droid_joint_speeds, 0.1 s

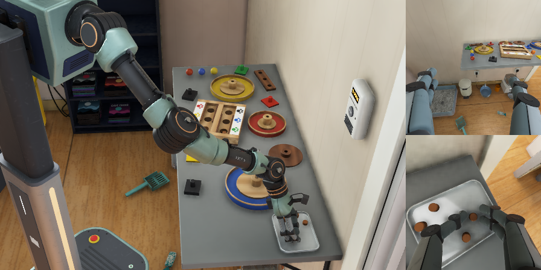R joints -15 55 55 36 -46 146, 255 -783 26, 0 -48 -88, -93 -32 17, 21, tips 0 -19 146, 12 19 147, -12 18 146. L joints -7 44 84 119 -52 -4, 516 334 198, 61 -72 -34, -78 -62 -8, 126, tips 0 75 145, 12 -74 147, -12 -74 147. Torso joints 883. Base. Camera -692 -1192 1213, 60 49 -63, 63 -78 0

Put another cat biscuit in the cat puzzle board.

[0.03, -0.01, -0.03, -0.01, 0.00, -0.02, 0.83, 0.000, 0.000, 0.000, 0.000, 0.000, 0.000, 0.000, 0.000, 0.000, 0.01, -0.01, 0.00, -0.01, 0.00, 0.01, 0.00, 0.000, 0.000, 0.000, 0.000, 0.000, 0.000, 0.000, 0.000, 0.000, 0.000, 0.000, 0.000, 0.00]
